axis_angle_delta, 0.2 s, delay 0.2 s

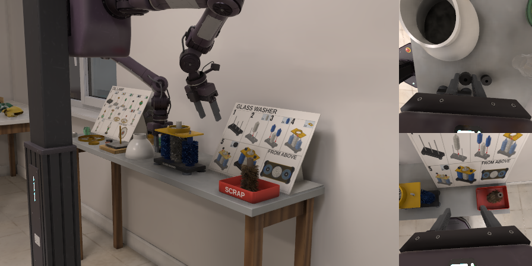R 367 -230 996, 43 0 -90, 1 -100 0, 71. L 470 225 784, 0 0 -100, 100 2 0, 28. Base. Camera -641 -1403 1221, 62 76 -18, 77 -63 1

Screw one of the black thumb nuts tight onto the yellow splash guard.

right position: 0.0 0.0 0.0
left position: -0.1 0.1 9.6; rotation: -0.53 0.85 0.08 0.1; gripper: 1.8
